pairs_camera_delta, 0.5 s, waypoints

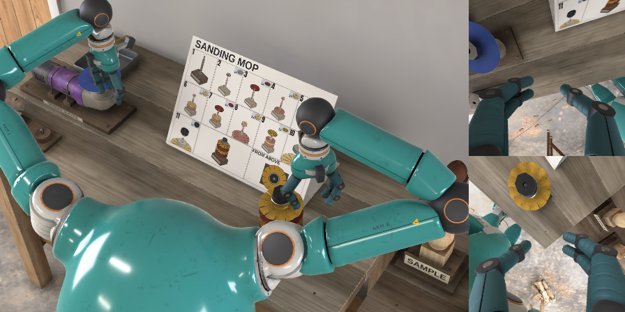R 159 90 1606, 4 69 72, 96 -22 15, 49, tips 0 -34 145, 12 33 147, -12 33 146. L -297 -154 1887, 3 69 72, 58 57 -58, 42, tips 0 30 145, 12 -29 146, -12 -29 147. Base. Camera 1468, -3 -69 -72

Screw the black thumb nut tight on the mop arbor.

done
